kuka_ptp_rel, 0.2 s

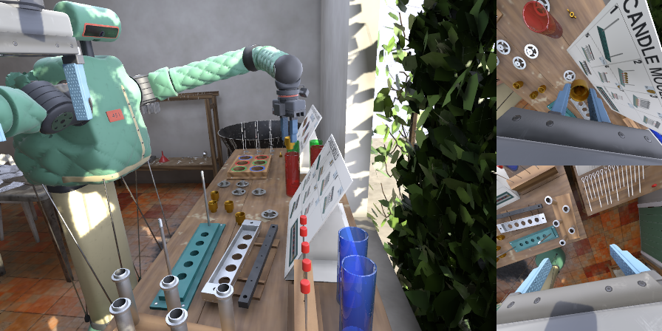R joints 139 84 -115 100 -81 112 -164, 606 -688 466, 0 0 -100, 0 -100 0, 110. L joints 103 22 -101 93 -79 84 -65, 801 -38 278, 0 0 -100, 73 -69 0, 32. Torso joints 742. Camera 946 -962 510, -28 90 -32, 96 27 -7

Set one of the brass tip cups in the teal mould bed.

L: PTP_REL {A1 -0.44, A2 -1.85, A3 -0.47, A4 1.63, A5 -0.49, A6 -1.43, A7 11.27}
L: GRIP(22.3)
